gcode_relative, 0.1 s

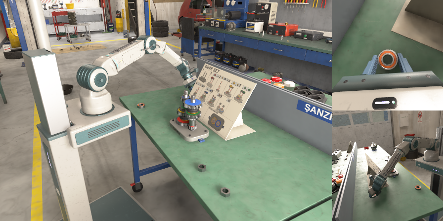R 759 -31 33, 13 -56 -82, -97 -24 0, 50. Base. Camera -401 -1052 644, 59 68 -43, 75 -66 -2

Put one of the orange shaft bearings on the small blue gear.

G91 G1 X-5.7 Y-0.7 Z20.6 A0.0 B0.0 C0.0 S39.9
